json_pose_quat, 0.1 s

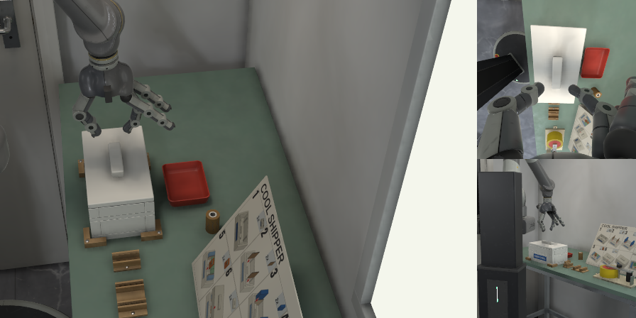R 387 -105 234, 2 -1 -100, 85 -52 2, 46, tips 0 -36 176, 30 124 157, 0 34 178, -30 124 158. Base. Camera -331 -1225 1394, 51 51 -69, 74 -67 4
{"arm": {"position": [0.387, -0.105, 0.234], "rotation": [0.008, 0.872, 0.489, 0.009], "gripper": 0.046, "thumb": [0.000, -0.036, 0.176], "index": [0.030, 0.124, 0.157], "middle": [0.000, 0.034, 0.178], "ring": [-0.030, 0.124, 0.158]}, "base": [0.000, 0.000, 0.000]}

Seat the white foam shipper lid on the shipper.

{"arm": {"position": [0.385, -0.104, 0.265], "rotation": [0.006, 0.872, 0.490, 0.004], "thumb": [0.000, -0.035, 0.176], "ring": [-0.030, 0.124, 0.157]}}
